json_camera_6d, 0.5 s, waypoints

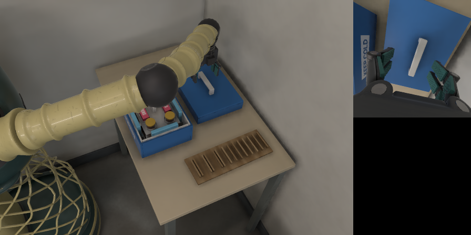R 118 -185 1442, -1 62 79, 91 -32 26, 90. Base. Camera 1161, 0 -61 -79
{"arm": {"position": [0.118, -0.185, 1.442], "rotation": [-0.411, -0.720, 0.559, 0.912, -0.319, 0.259], "gripper": 0.090}, "base": [0.000, 0.000, 0.000]}

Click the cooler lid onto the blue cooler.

{"arm": {"position": [0.127, -0.190, 1.447], "rotation": [-0.412, -0.719, 0.559, 0.911, -0.328, 0.249], "gripper": 0.090}, "base": [0.000, 0.000, 0.001]}
